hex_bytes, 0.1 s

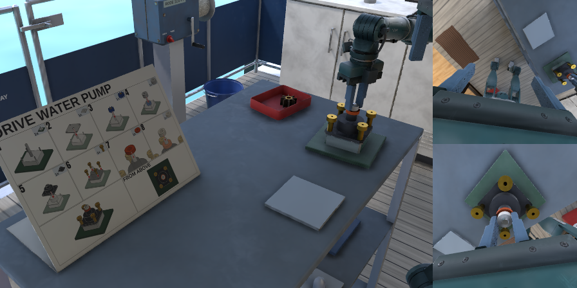R 376 518 1041, 0 100 -1, 90 1 44, 26. L 335 242 614, 0 100 0, -9 0 100, 110. Base. Camera 1510, 0 53 85, 100 -1 0

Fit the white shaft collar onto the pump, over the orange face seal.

800800821800800800FFF800800800800800800000800800800
